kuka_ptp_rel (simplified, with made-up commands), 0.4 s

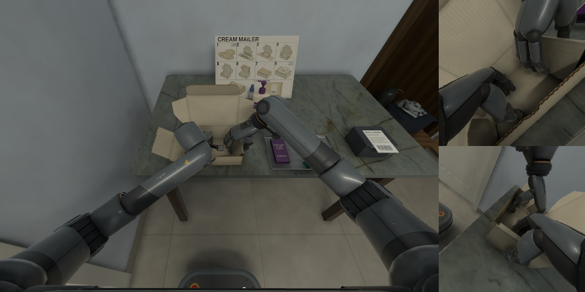R joints 38 31 -32 87 76 -79 -52, 578 -78 780, 0 0 -100, -1 100 0, 34, tips 17 30 123, 27 80 125, 6 80 124, -15 78 121. L joints 26 25 -44 103 10 -75 47, 575 53 769, 0 0 -100, -99 15 0, 45, tips 18 -16 124, 26 -78 125, 6 -78 125, -15 -78 121. Torso joints 583. Base. Head 0 50. Camera 125 1 1334, 65 0 -76, 0 -100 0

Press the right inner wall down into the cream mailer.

R: PTP_REL {A1 -0.08, A2 0.13, A3 0.09, A4 0.15, A5 0.06, A6 -0.07, A7 -0.01}
R: GRIP(29.4)
R: SET_thumb({thumb_x 0.0, thumb_y -1.5, thumb_z 0.1})
R: SET_ring({ring_x 0.0, ring_y 1.2, ring_z 0.1})
L: GRIP(43.9)
L: SET_thumb({thumb_x 0.0, thumb_y -0.2, thumb_z -1.0})
